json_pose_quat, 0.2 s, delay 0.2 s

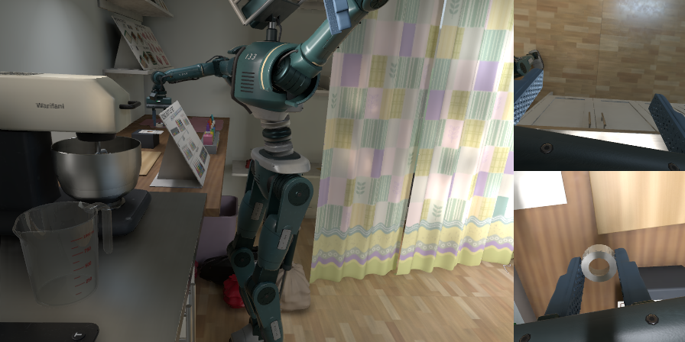R 354 -535 999, 1 1 -100, 98 -18 1, 32. L 143 607 1383, -29 13 -95, 42 91 0, 110. Base. Camera 533 1240 1321, -34 -89 -30, -94 34 5
{"right": {"position": [0.354, -0.535, 0.999], "rotation": [0.000, -0.768, -0.640, -0.007], "gripper": 0.032}, "left": {"position": [0.143, 0.607, 1.383], "rotation": [0.156, -0.212, -0.964, -0.034], "gripper": 0.110}, "base": [0.000, 0.000, 0.000]}

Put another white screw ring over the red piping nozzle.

{"right": {"position": [0.270, -0.583, 1.026], "rotation": [-0.001, -0.652, -0.758, -0.005], "gripper": 0.022}, "left": {"position": [0.143, 0.608, 1.383]}}
